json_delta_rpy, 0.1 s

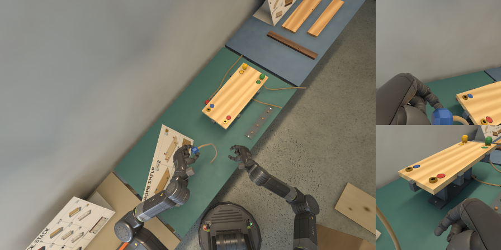R 555 -48 1033, 23 63 -74, 94 -34 0, 15, tips 15 26 124, 15 67 126, 7 44 74, -10 40 66, -21 39 59. L 543 136 1268, 42 -61 -67, -82 -57 0, 14, tips 16 -26 124, 16 -65 125, 7 -45 63, -10 -43 56, -22 -42 51. Base. Camera 358 63 2162, 33 9 -94, -9 -99 -13

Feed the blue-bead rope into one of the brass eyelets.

{"right": {"position": {"x": 0.2, "y": 0.6, "z": -1.3}, "grip": 0.15}, "left": {"position": {"x": 1.4, "y": -1.4, "z": -0.8}, "grip": 0.01}}
